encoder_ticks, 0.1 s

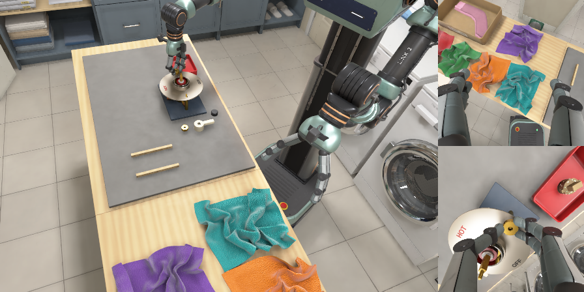R joints -9 46 98 46 -87 168, 384 -460 115, 1 0 -100, -95 -31 0, 14, tips 0 -19 145, 12 12 146, -12 13 146. L joints 24 0 113 0 -102 90, 604 238 349, 58 0 -82, 0 -100 0, 126, tips 0 75 145, 12 -74 147, -12 -74 147. Torso joints 861. Base. Camera 1025 380 933, -47 -41 -78, -72 69 7
1947,2577,3169,2567,1063,3963,14,0,-19,145,12,12,146,-12,13,146,2322,2053,3334,2053,892,3074,126,0,75,145,12,-74,147,-12,-74,147,861,0,0,2048

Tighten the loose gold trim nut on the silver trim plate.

1949,2575,3170,2566,1060,3950,0,0,-12,143,12,6,144,-12,6,144,2322,2054,3334,2053,892,3074,126,0,75,145,12,-74,147,-12,-74,147,861,0,0,2048
